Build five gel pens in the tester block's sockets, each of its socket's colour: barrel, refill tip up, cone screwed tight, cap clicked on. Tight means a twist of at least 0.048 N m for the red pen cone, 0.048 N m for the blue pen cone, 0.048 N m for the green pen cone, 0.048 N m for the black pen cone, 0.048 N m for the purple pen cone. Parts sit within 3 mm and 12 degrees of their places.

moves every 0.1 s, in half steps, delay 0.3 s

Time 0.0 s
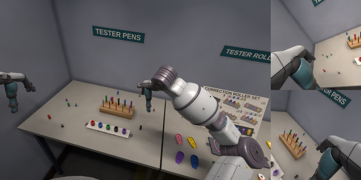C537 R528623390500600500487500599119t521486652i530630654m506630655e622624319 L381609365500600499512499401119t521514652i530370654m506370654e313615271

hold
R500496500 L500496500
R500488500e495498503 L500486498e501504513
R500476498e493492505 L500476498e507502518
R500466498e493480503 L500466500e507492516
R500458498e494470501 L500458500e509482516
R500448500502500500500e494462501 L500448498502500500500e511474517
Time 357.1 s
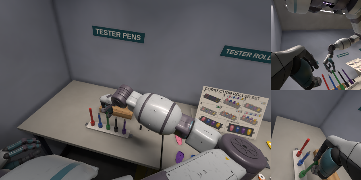C537 R473648385496600506439493579007t521537653i524573655m509555579e586597299 L396660331573526563480597483030t522467654i530417655m506416654e333647188

Rt500501500m500500503
R500496500m500500503
R500472502t500501500
R500448508m500500503e500472510
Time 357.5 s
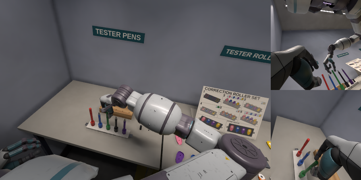C537 R473648385496600506439493579014t521534653i523581655m509554587e586597299 L396660331573526563480597483030t522467654i530417655m506416654e333647188

R502442529500502500500m500500503e496468522
R503452554e486476536
R505480585500504500500m499501502e478492548
R508508608500506500500e467506559
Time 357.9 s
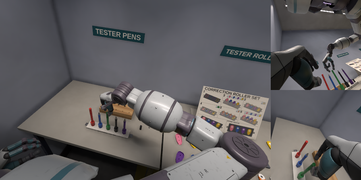C537 R473641387496600506440493579013t521534653i523582655m509553590e586593301 L396659331573526563480597483030t522467654i530417655m506416654e333647188

R508524618500506500500m500501501e463514562
R508528620502506500500e459516561
R508530618502508500500e457516560
R510530619502508500500e455516560
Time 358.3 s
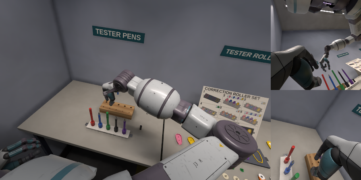C537 R474638406496600505442494581013t521535653i523582655m508554593e580593313 L396660331573526563480597483030t522467654i530417655m506416654e333647188

R508530618504508501500e451518559
R508528620504510501500e447516558
R510530619504510501500e443514560
R510532619502508498500e436514560
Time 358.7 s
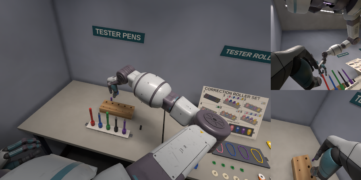C537 R476644432496600505446493584013t521535653i523582655m509554593e569596327 L396660331573526563480597483030t522467654i530417655m506416654e333647188

R508530618502506498500e430514563
R506530618504506499500e424514562
R509532606504506499500e425514554
R508534589e429512547
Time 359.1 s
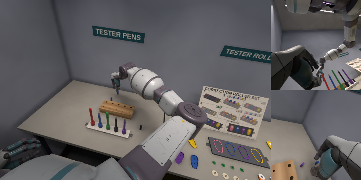C537 R478650458495600505451493587013t521535653i523582655m509554593e555599341 L396660331573526563480597483030t522467654i530417655m506416654e333647188

R505542556
R501546525
R503530505
R502510500
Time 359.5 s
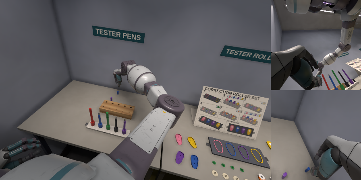C537 R479656480495600506454492588013t521535653i523582655m509554593e540602351 L396660331573526563480597483030t522467654i530417655m506416654e333647188

hold
hold
hold
hold
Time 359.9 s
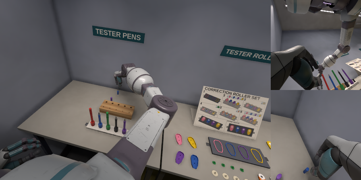C537 R479661482496600507454491588013t521535653i523582655m509554593e539604351 L396659331573526563480597483030t522467654i530417655m506416654e333647188

R498524502
R497548504
R495572503
R499576504e482532500
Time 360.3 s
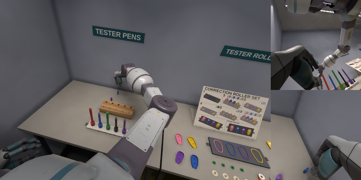C537 R479662482496600508454491588013t521535653i523582655m509554593e538605351 L396660331573526563480597483030t522467654i530417655m506416654e333647188

R500568500
R500542500
R500520500
R500506500
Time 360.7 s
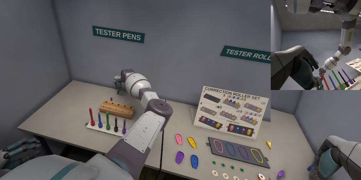C537 R479677482496600507454492589013t521535653i523582655m509554593e534612351 L396660331573526563480597483030t522467654i530417655m506416654e333647188

hold
hold
Rt500501500i500499500
Rt500504500i500496500
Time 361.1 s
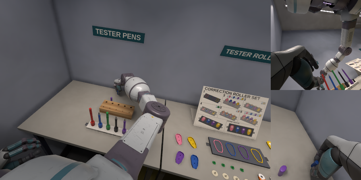C537 R479681482496600508454491588013t521535653i523582655m509554593e533613351 L396660331573526563480597483030t522467654i530417655m506416654e333647188

hold
Rt500504500i500496500
Rt500503500i501496500
Rt500503500i501496500
Rt500503500i501496500
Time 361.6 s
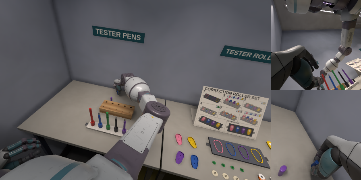C537 R479681482496600508454491588007t522538653i523578655m509554593e533613351 L396660331573526563480597483030t522467654i530417655m506416654e333647188

Rt500503500i500496500
Rt500504500i500496500
Rt500502499i500498499m500500499
Rt500505498i501495498m500500496
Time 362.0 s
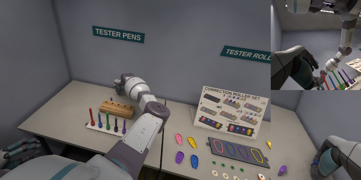C537 R479681482496600508454491588002t522541653i524574655m509554593e533613351 L396660331573526563480597483030t522467654i530417655m506416654e333647188

Rt500506498i501494498
R500496500i501494498m500500496
R500476498m500500496
R498454491t501506499m500500496
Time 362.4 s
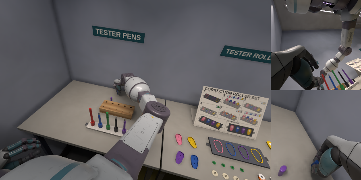C537 R479681482496600508454491588001t521542653i524573655m509554590e533613351 L396660331573526563480597483030t522467654i530417655m506416654e333647188

R494446468m500500496
R488450440e561474470
R485452417m500500496e576474459
R482450402e578476451
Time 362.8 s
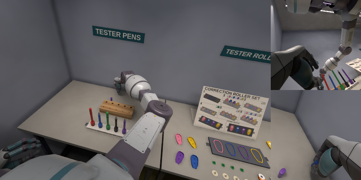C537 R478673479496600508454491588001t521542653i524572654m509555585e538610350 L396660331573526563480597483030t522467654i530417655m506416654e333647188

R479456394498500502500m500500496e570482447
R479452395e564482450
R477456393m500501498e557482453
R477458393e550484455
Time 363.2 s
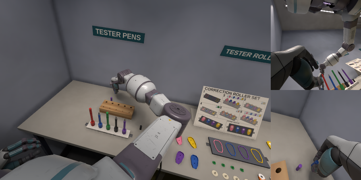C537 R474663459496600509455491589001t521542653i524572654m509555581e555605339 L396659331573526563480597483030t522467654i530417655m506416654e333647189

R479450395e546480456
R479454394e541482460
R477454395e537482461
R477454395e532482464
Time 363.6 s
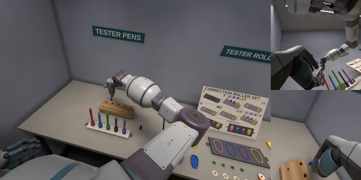C537 R469653436496600508455491589001t521542653i524572654m509556579e566601329 L396660331573526563480597483030t522467654i530417655m506416654e333647189

R477454395e530482465
R479456394e527482469
R479454395e527480471
R480460402e521480476
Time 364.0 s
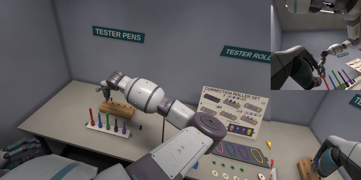C537 R465643413496600508455491589001t521542653i524572654m509556579e574598320 L396660331573526563480597483030t522467654i530417655m506416654e333647189

R483476423
R489498447
R494522472
R498534489
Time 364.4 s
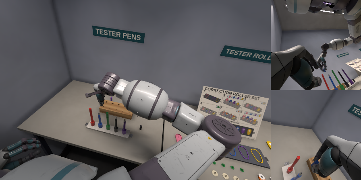C537 R461635392496600508455491589001t521542653i524572654m509556579e579594315 L396659331573526563480597483030t522467654i530417655m506416654e333647188

R498526498
hold
hold
hold
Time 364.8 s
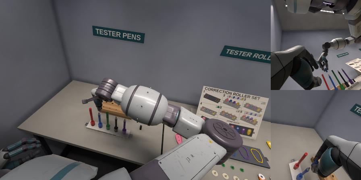C537 R460640388496600507454492589001t521542653i524572654m509556579e579597313 L396660331573526563480597483030t522467654i530417655m506416654e333647188

hold
R500512500496500497500
R498524500495500495500
R498528502495500497500
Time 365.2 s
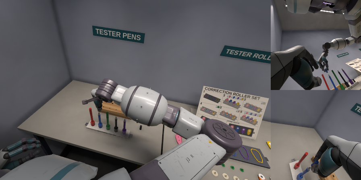C537 R460640388496600507454492589001t521542653i524572654m509556579e579597313 L396660331573526563480597483030t522467654i530417655m506416654e333647188

R500526502e498506502
R500524500e500506498
R500522498e501508496
R500514498
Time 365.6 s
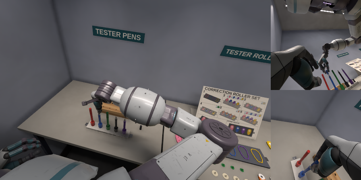C537 R459646388498600504454496589001t521542653i524572654m509556579e578599315 L396660331573526563480597483030t522467654i530417655m506416654e333647188

hold
Rt502506498
hold
Rt501505499i500496499
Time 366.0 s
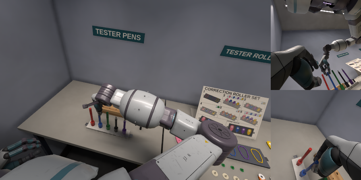C537 R460648388498600504454496589001t521542653i524572654m509556579e578600314 L396660331573526563480597483030t522467654i530417655m506416654e333647188

Rt500502500i500499500
Rt499500500i500501500
Rt499499500
Rt500499500
